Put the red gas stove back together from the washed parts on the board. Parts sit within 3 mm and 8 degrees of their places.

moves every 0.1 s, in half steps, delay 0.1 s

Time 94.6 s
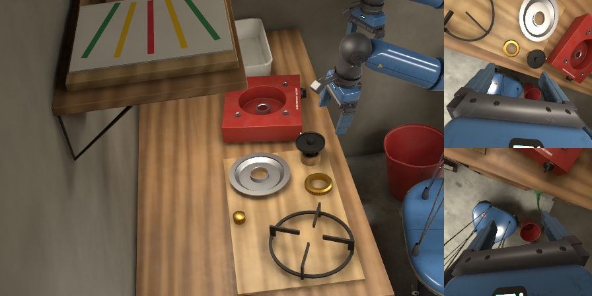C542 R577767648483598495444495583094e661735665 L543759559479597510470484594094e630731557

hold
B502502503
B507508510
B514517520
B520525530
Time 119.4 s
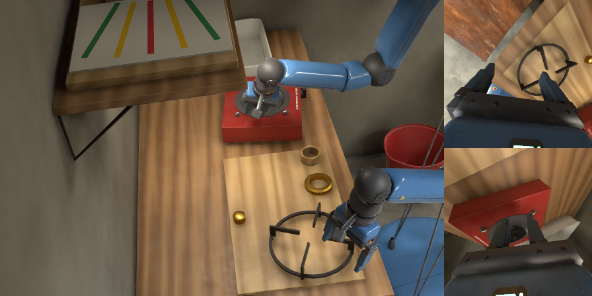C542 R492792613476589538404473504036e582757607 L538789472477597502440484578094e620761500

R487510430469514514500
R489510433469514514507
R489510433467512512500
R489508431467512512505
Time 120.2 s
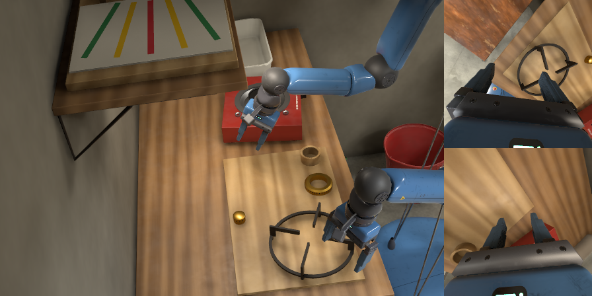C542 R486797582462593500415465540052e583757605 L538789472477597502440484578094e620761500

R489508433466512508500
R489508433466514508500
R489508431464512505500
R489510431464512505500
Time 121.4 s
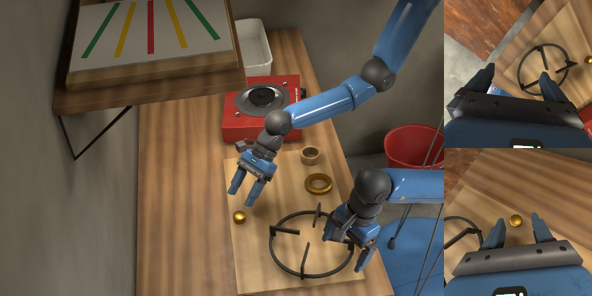C542 R477805534448571452432499573055e579754597 L538789472477597502440484578094e620761500

hold
hold
hold
hold
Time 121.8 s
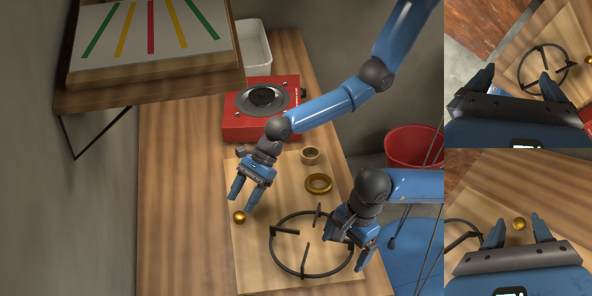C542 R477807532448571452432500573055e578753595 L538789472477597502440484578094e620761500

R495506495
R492512490498500500500
R490524488
R490534490
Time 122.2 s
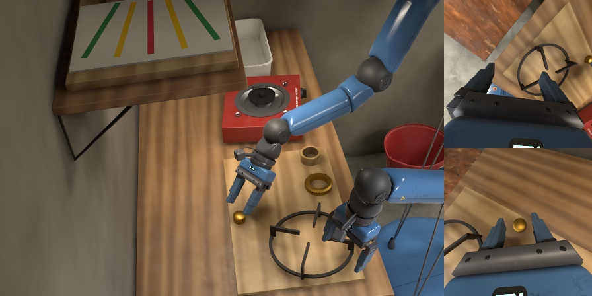C542 R476809531448570451432500573055e577753595 L538789472477597502440484578094e620761500

R493534493
R498528498
R502518500
R500510500
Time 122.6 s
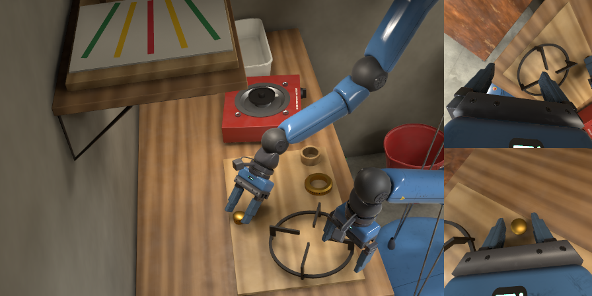C542 R475816529448570451432500573055e573750592 L538789472477597502440484578094e620761500

R500504500
hold
hold
R500498500500500500466
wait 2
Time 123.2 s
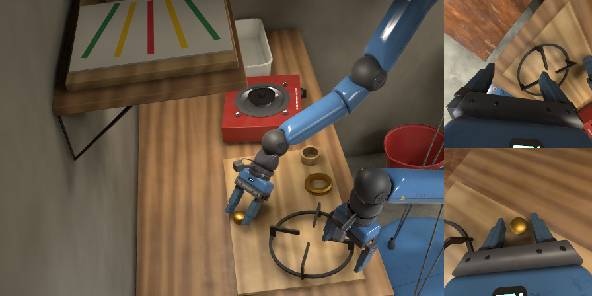C542 R475817529448570451432500573055e572749592 L538789472477597502440484578094e620761500

hold
hold
hold
hold
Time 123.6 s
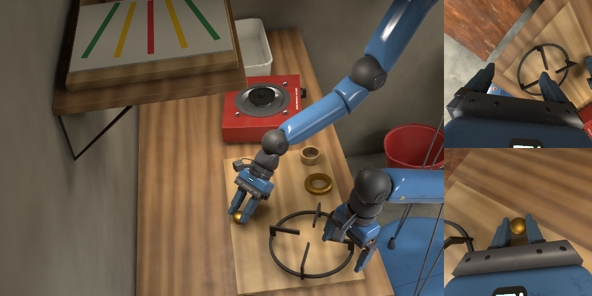C542 R475817529448570451432500573033e572749592 L538789472477597502440484578094e620761500

hold
R500484500
R502468509
R509460538500502500500
R514458572500506500500
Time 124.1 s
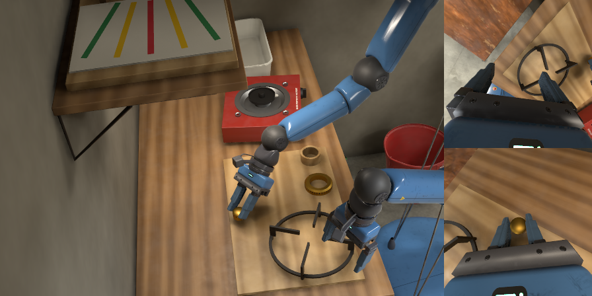C542 R475813531448570452432500573033e574750593 L538789472477597502440484578094e620761500

R516460593500512500500
R516464603500518500500
R516468607500522500500
R516470605500522500500
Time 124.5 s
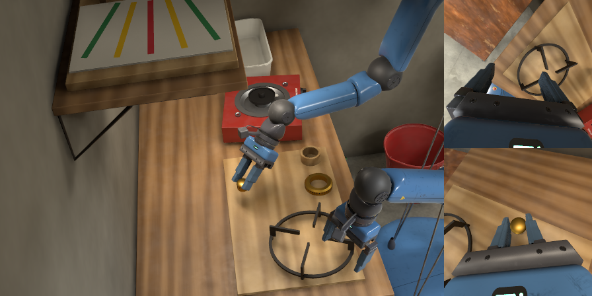C542 R479804552443571457440500580033e586758603 L538789472477597502440484578094e620761500

R518472607500524500500
R518474607500526500500
R517474609500524500500
R517474609500524500500
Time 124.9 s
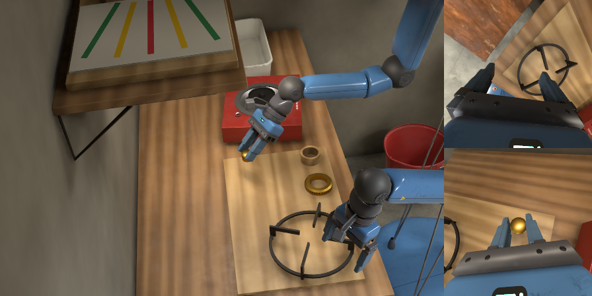C542 R483798576437570468456500590033e597762610 L538789472477597502440484578094e620761500

R517476609500526500500
R518478607502524500500
R517478609502524500500
R517480611500526500500
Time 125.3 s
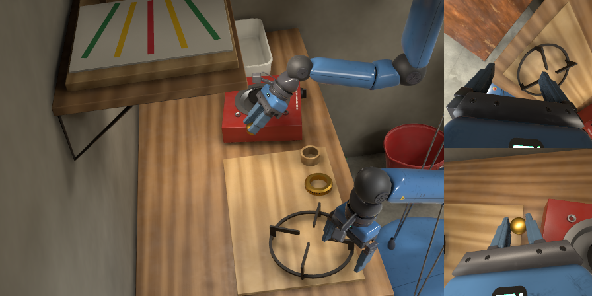C542 R487793600432570480472500596033e605764614 L538789472477597502440484578094e620761500

R519482612500526500500
R519482612502524500500
R519486610502520500500
R518490605500518500500
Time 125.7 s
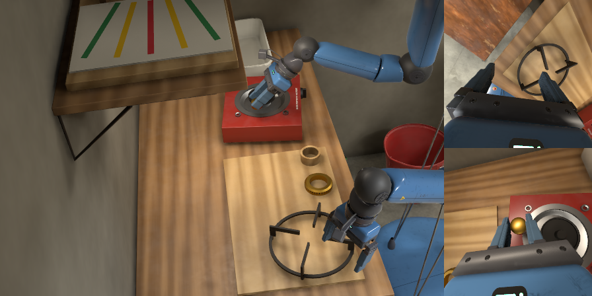C542 R492788624429570493490500600033e610764616 L538789472477597502440484578094e620761500

R516498593500514500500
R514504576
R509512549
R503514525500502500500
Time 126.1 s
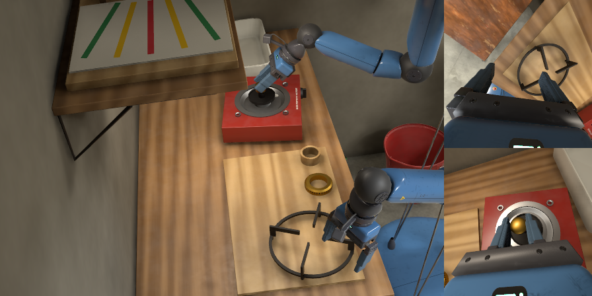C542 R496789643429570498498500600033e611764617 L538789472477597502440484578094e620761500

R500508510
R502502502
hold
hold
hold
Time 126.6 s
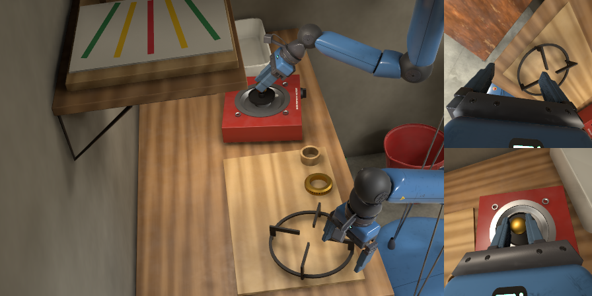C542 R496790645429570499499500600033e611764618 L538789472477597502440484578094e620761500

R500506500
R500512500
R500516498502500500500
R500518500
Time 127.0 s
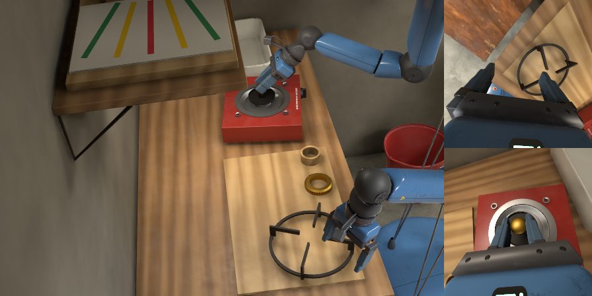C542 R496792645429570499499500600033e611764618 L538789472477597502440484578094e620761500

R502520500
R502518500
R500514500
R500508500
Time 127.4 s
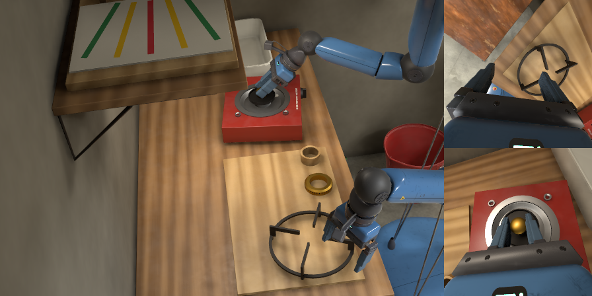C542 R496796645429570499499500600033e612765617 L538789472477597502440484578094e620761500

hold
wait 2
R500502500500500498515
hold
hold
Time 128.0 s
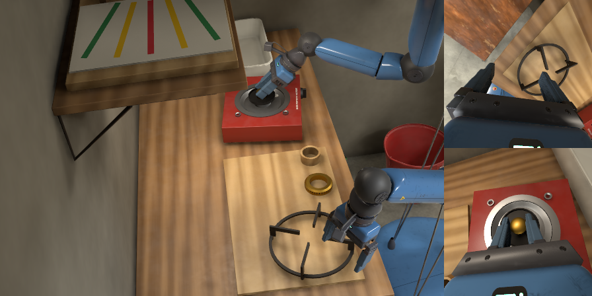C542 R496797645429571499499499600033e612765617 L538789472477597502440484578094e620761500

hold
hold
hold
R500490500
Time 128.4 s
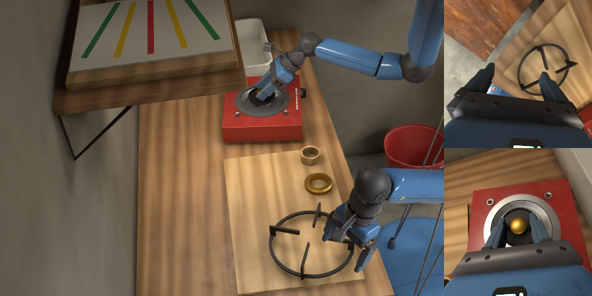C542 R496798645430571499499499600048e612765617 L538789472477597502440484578094e620761500

R502478500
R506464491
R511448476500498500500
R522454451500492498500
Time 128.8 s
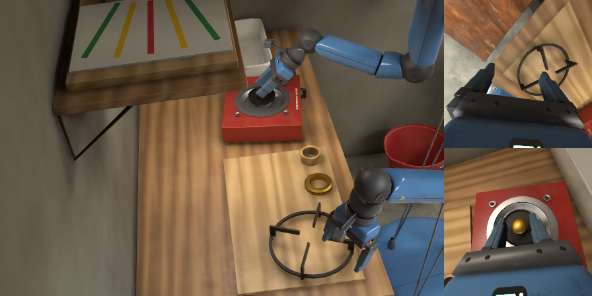C542 R496793644429571500499499600048e612765617 L538789472477597502440484578094e620761500

R535478425501484494500
R543498408502476492503
R544508403502472492500
R546514403502468492515
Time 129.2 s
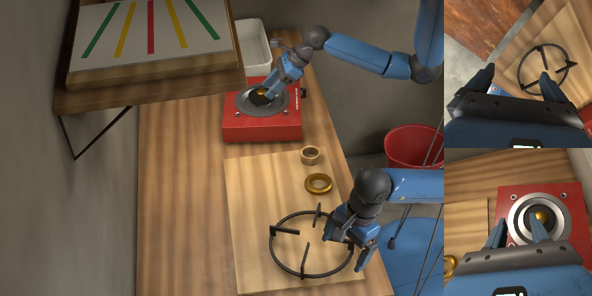C542 R503787629433573493487499599048e618765615 L538789472477597502440484578094e620761500

R546518403502466492500
R543520405501468494520
R543520405501468496500
R546520403498466498512
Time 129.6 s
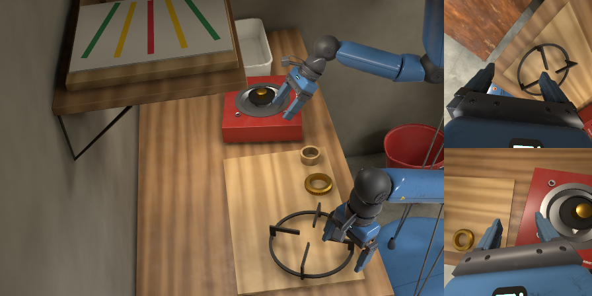C542 R513791607440577479464498593075e625764615 L538789472477597502440484578094e620761500

R545522405498466498500
R545524405498466500507
R545526407496468499500
R545528407496470501500
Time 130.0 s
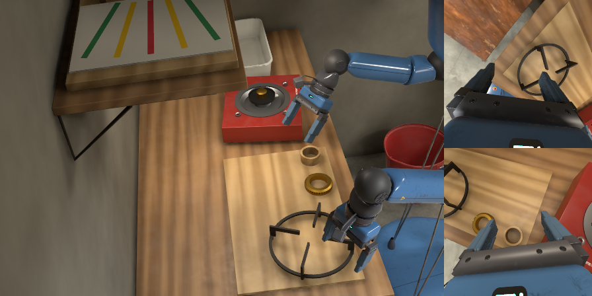C542 R523796586448578464442499581094e631764617 L538789472477597502440484578094e620761500

R543530408495472503500
R538530420496478501500
R531528435496486501500
R521524453
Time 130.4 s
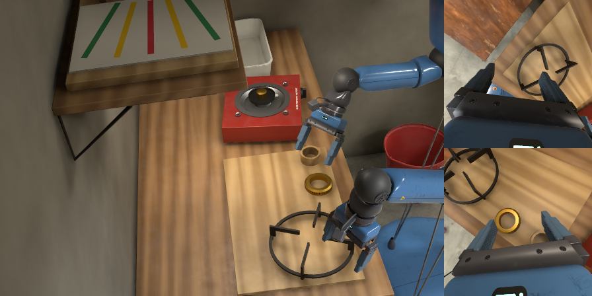C542 R532802567456576453427500568094e633763620 L538789472477597502440484578094e620761500

R511520474500498500500
R507512487500498500500
hold
hold
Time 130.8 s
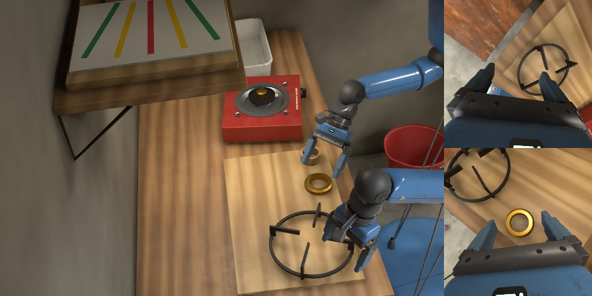C542 R535806559457576451425500566094e633763622 L538789472477597502440484578094e620761500

hold
R495506495
R490514490
R490524488
